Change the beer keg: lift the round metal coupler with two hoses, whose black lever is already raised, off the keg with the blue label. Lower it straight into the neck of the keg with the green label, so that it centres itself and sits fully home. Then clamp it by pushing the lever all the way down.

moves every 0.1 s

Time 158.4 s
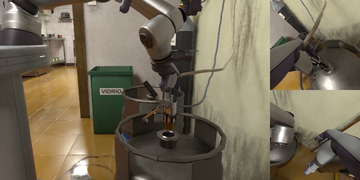C514 R512483351498600505600502502105t516488636i528615637m505616638r482616634 L530550410501600498460499409036t516474636i525422638m506422638r489472570

hold
L500498500501500500500
hold
hold
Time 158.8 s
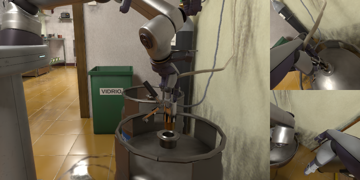C514 R512483351498600505600502502105t516488636i528615637m505616638r482616634 L530550410501600499460500408036t516474636i525422638m506422638r489472570

hold
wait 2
L500501500500500501500
L500505501500500502500
L499509501
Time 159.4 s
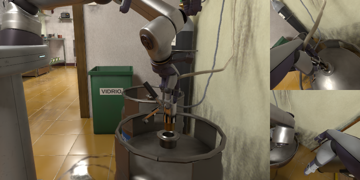C514 R512483351498600505600502502105t516488636i528615637m506616638r482616634 L530552410500600499460499408036t516474636i525422638m505422638r489472570

L499510500501501502500
L500510500
L500509500500500501500
L500509500
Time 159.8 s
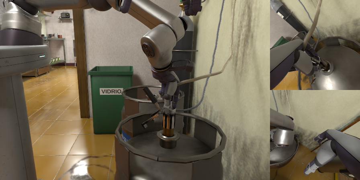C514 R512483351498600505600502502105t516488636i528615637m506616638r482616634 L530557410498600499459499409036t516474636i525422638m506422638r489472570

L500509500
L500510500
L500510500
L500509500
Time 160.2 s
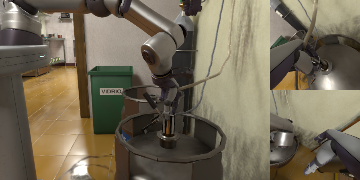C514 R512483351498600505600502502105t516488636i528615637m506616638r482616634 L529562410498600499460498409036t516474636i525422638m505422638r489472570

L501506500
hold
hold
hold
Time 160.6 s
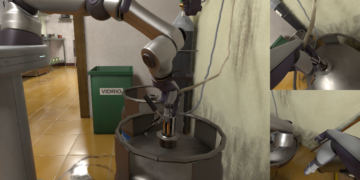C514 R512483351498600505600502502105t516488636i528615637m505616638r482616634 L530564410498600499460498409036t516474636i525422638m505422638r489472570

hold
hold
hold
hold
L500498500
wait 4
L500498500
hold
hold
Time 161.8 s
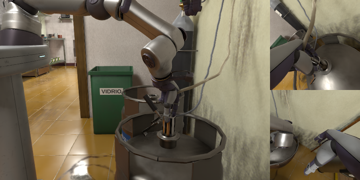C514 R512483351498600505600502502105t516488636i528615637m505616638r482616634 L530563410498600499460498409036t516474636i525422638m506422638r489472570

hold
L500500500t501476493i499512497m500513495
Lt500494499i500503499m500503499
Lt500501500i500499500m500499500
Lt500501500i500499500m500499500
Lt500501500i500498500m500498500
Lt500502500i500498500m500498500
Lt500508500i501493500m500494500r500500505
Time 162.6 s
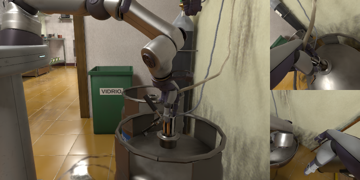C514 R512483351498600505600502502105t516488636i528615637m505616638r482616634 L530563410498600499460498409042t516477637i525418638m505418638r489472570

Lm500493499r500499510
Lt500505500i500496500m500496500r500499512
Li500501500m500501500r500498510
L500499500t501500500m500502500r500498508
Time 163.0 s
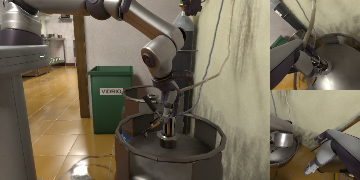C514 R512483351498600505600502502105t516488636i528615637m506616638r482616634 L530563410498600499459498409054t516483637i526413638m506413638r489471583

L500495500i500501500
L499490499r500499503
L498482500
L496475502t500496500i500504500m500504500r500500501
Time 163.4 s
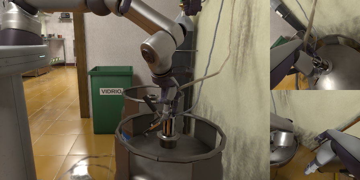C514 R512483351498600505600502502105t516488636i528615637m505616638r482616634 L529559410498600499459498409053t517483637i526414638m505414638r489469588

L493470504500500499500t500491500i499509500m500509500
L488469506t500488500i499511500m500512500
L480473509t500489500i499511500m500512500
L475478511501500500500t500490500i499511500m500512500
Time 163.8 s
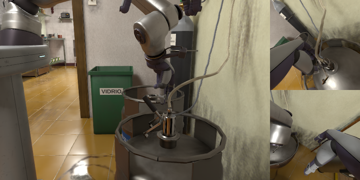C514 R512483351498600505600502502105t516488636i528615637m505616638r482616634 L524547412499600499459499409030t517472637i525426638m506426638r489469588

L473483512t500490500i499510500m500507500
L474486511500500500500t500491500i500505500m500505500
L480490509500500500500t500497500i500504500m500503500
L488493506i500501500m500501500
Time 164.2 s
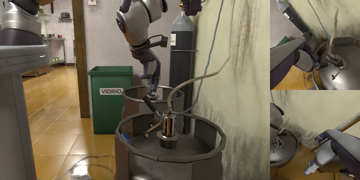C514 R512483351498600505600502502105t516488636i528615637m506616638r482616634 L514540417500600499459500409011t517462637i524435638m505435638r489469588

L495497503t500493498i500505499m500504499r500500498
Lt499500500i500501500m500501500r500499500
Lt500494498i500503499m500503499r500500498
Lt500502501i500498501m500499501r500500501
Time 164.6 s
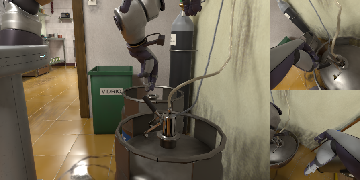C514 R512483351498600505600502502105t516488636i528615637m506616638r482616634 L512539418500600500459500409006t516460636i523438637m505437637r489469587

Lt500501501
hold
hold
L501504498
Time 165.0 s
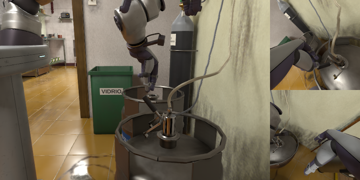C514 R512483351498600505600502502105t516488636i528615637m505616638r482616634 L512539418500600500459500409008t516461637i524436638m506436638r489469588

L502509495
L502513493
L500516493
L495516497
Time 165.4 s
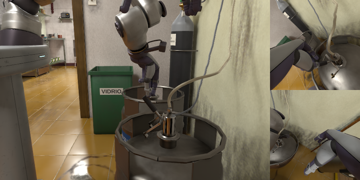C514 R512483351498600505600502502105t516488636i528615637m505616638r482616634 L513545415500600500459500409008t516461637i524436638m506436638r489469588

L488515502
L486514504
L486515504
L488516503
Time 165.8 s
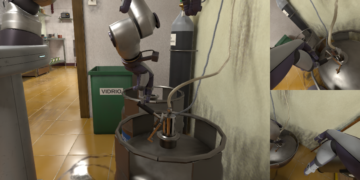C514 R512483351498600505600502502105t516488636i528615637m506616638r482616634 L508551416500600500459500409008t516461637i524436638m505436638r489469588

L489517503
L492515502
L494513502
L497508501
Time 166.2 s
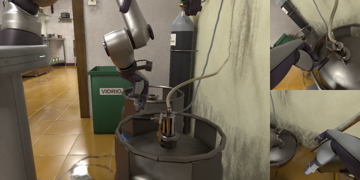C514 R512483351498600505600502502105t516488636i528615637m505616638r482616634 L504558417500600500459500409008t516461637i524436638m506436638r489469588

L499503501
hold
L500500500
hold
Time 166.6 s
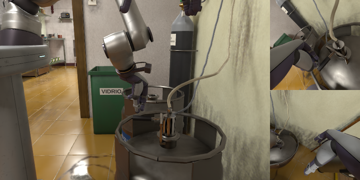C514 R512483351498600505600502502105t516488636i528615637m506616638r482616634 L503559418500600500459500409008t516461637i524436638m505436638r489469588

hold
hold
hold
hold
L499495500t500505500i500496500m500495500
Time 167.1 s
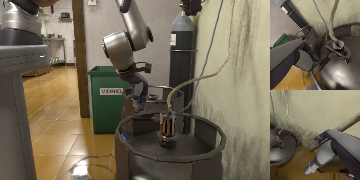C514 R512483351498600505600502502105t516488636i528615637m505616638r482616634 L503559418500600500459500409008t516461637i524436638m506436638r489469588

L497488500t500510500i501490500m500490500
L495477501t500515500i501485500m500485500
L494468501t500517500i502483500m500483500
L493462501t500518500i502483500m500483500
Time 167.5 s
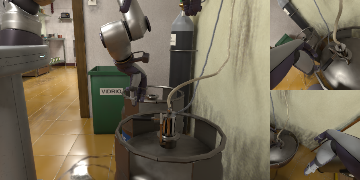C514 R512483351498600505600502502105t516488636i528615637m505616638r482616634 L502549418500600500459500409038t516475637i525421638m505421638r489469588

L492461501t500518500i502483500m500483500
L492461501t500518500i502483500m500483500
L492465501t500518499i502483499m500482499
L494474501t501517499i502483499m500482499
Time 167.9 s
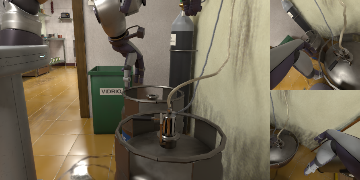C514 R512483351498600505600502502105t516488636i528615637m505616638r482616634 L498533418500600500459500409082t516497637i527399638m506399638r489469588

L497484501t500515499i501490500m500485500
L499493500m500491500
L500498500i500496499
hold
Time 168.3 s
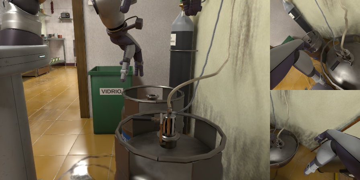C514 R512483351498600505600502502105t516488636i528615637m506616638r482616634 L497529418500600500459500409106t516512636i528388638m506384638r489469588

hold
hold
hold
hold
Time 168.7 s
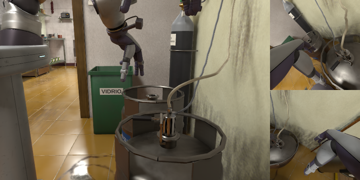C514 R512483351498600505600502502105t516488636i528615637m505616638r482616634 L497529418500600500459500409106t516512636i528385637m506384638r489469588

hold
hold
hold
hold
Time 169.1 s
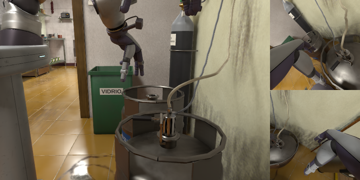C514 R512483351498600505600502502105t516488636i528615637m505616638r482616634 L497529418500600500459500409106t516512636i528385637m506384638r489469588

hold
hold
hold
hold
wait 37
done
